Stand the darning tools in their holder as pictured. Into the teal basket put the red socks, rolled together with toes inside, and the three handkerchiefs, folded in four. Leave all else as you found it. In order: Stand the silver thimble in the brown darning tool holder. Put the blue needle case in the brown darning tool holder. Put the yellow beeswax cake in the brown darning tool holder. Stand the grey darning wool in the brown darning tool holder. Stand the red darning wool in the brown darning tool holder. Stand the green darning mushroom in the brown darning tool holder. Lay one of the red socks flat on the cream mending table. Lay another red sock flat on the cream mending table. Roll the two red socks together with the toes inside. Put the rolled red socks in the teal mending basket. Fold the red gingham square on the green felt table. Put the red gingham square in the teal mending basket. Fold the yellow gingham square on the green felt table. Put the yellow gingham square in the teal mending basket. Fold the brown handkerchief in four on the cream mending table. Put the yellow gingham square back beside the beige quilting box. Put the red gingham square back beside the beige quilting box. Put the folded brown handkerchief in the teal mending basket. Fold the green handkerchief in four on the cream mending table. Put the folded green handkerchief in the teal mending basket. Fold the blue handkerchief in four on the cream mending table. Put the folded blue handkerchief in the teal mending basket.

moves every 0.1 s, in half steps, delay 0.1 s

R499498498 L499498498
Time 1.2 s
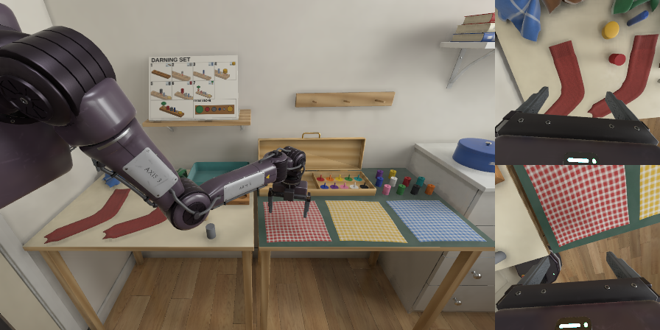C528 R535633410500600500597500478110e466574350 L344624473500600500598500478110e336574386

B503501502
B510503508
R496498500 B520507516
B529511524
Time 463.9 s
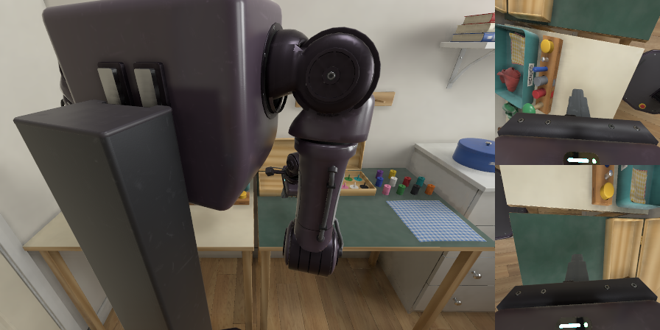C528 R536633436487591540494459591000e533583327 L474633430505591541515540410000e386563398

B517465496
B519461496
B521458496
B523454495
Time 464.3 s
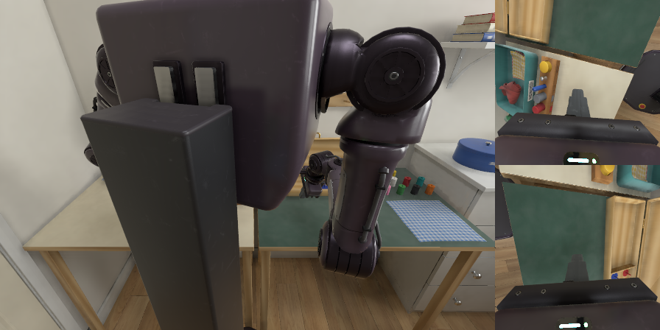C528 R555633436487591540496459591000e550583328 L493633430506591541513540410000e403563400

B525450494
B527446494
B529443494
B530440493
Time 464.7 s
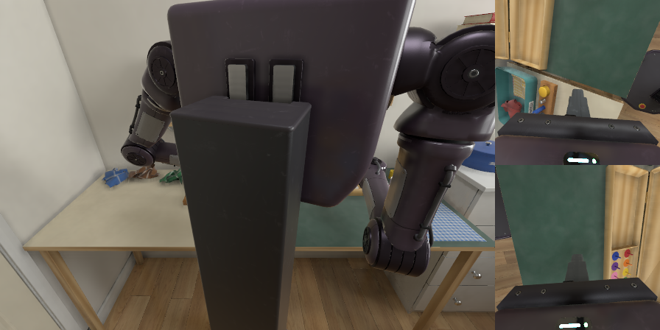C528 R581633437488591540497459591000e574583328 L519633432506591541512540409000e428563403

B531438493
B531437493
B532436493
B532435493
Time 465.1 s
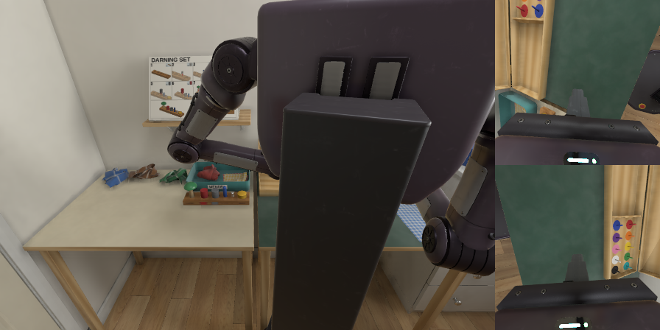C528 R613633437488591540499459591000e604583329 L551633433507591541510540409000e460563407

B532436493
B532436493
B532437493
B532437493
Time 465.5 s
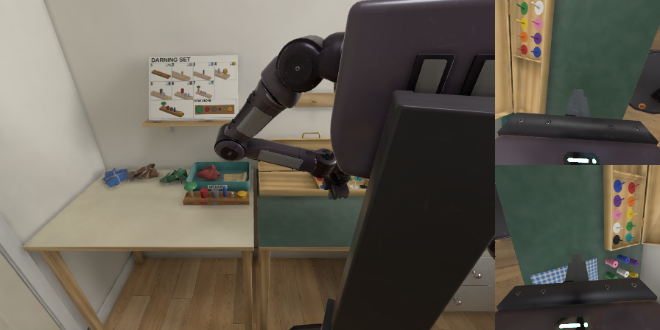C528 R647633436489591541501459591000e635583328 L585633434508591541508540409000e493563409

B531439494
B529442494
B527445494
B526448494
